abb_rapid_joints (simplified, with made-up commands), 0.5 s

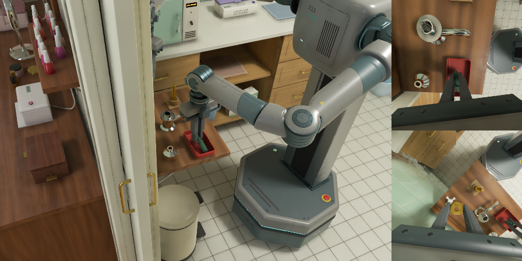R joints 88 44 -85 87 -91 94 -163, 673 -315 1013, 0 0 -100, -44 90 0, 40. L joints 72 9 -78 83 -109 96 -18, 625 -30 899, 1 1 -100, -100 -3 -1, 12. Torso joints 744. Camera 1185 730 1858, -42 -58 -70, -83 55 5
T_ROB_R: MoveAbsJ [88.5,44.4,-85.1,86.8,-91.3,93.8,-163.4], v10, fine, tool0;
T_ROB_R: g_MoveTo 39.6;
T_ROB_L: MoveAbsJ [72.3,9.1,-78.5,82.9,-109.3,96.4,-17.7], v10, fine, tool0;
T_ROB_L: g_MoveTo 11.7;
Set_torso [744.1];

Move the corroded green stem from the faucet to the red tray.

T_ROB_R: MoveAbsJ [88.5,44.3,-85.1,86.8,-91.2,93.9,-163.4], v10, fine, tool0;
T_ROB_R: g_MoveTo 0.4;
T_ROB_L: MoveAbsJ [70.9,8.2,-79.3,81.2,-110.5,94.5,-18.1], v50, fine, tool0;
T_ROB_L: g_MoveTo 7.7;
